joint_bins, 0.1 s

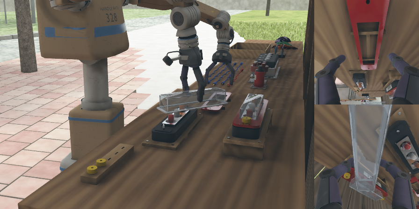R joints 101 41 -107 100 -71 3 22, 431 -281 192, 12 8 -99, -60 80 -1, 50, tips 0 -33 146, 0 34 147. L joints 86 28 -131 37 -50 53 -74, 481 350 98, -6 -40 -91, 99 -15 0, 98, tips 0 58 146, 0 -57 147. Torso joints 640. Base. Camera 546 -1359 476, -20 94 -28, 98 21 0

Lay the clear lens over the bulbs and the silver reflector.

127 122 130 136 129 126 128 72 128 128 128 128 128 128 128 128 128 128 128 128 128 198 128 128 128 128 128 128 128 128 128 128
